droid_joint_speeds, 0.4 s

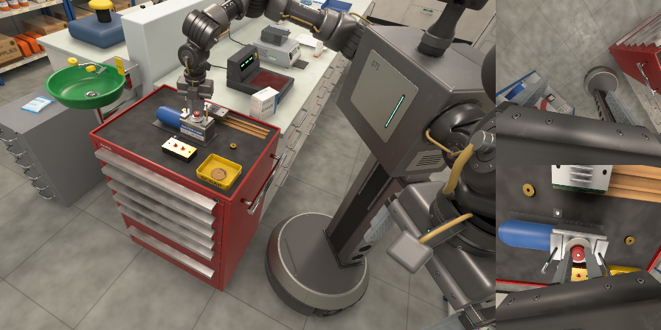R joints 107 22 -119 77 -72 21 71, 615 -245 998, 0 1 -100, -96 30 0, 24. L joints -13 141 19 99 -78 48 120, 420 479 1255, 0 0 -100, 0 -100 0, 110. Torso joints 754. Camera 664 564 1576, -22 -66 -72, -97 21 10

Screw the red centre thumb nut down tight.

[0.00, -0.01, -0.01, -0.03, -0.01, 0.02, 2.16, 1.00, 0.00, 0.00, 0.00, 0.00, 0.00, 0.00, 0.00, 0.00, 0.000]
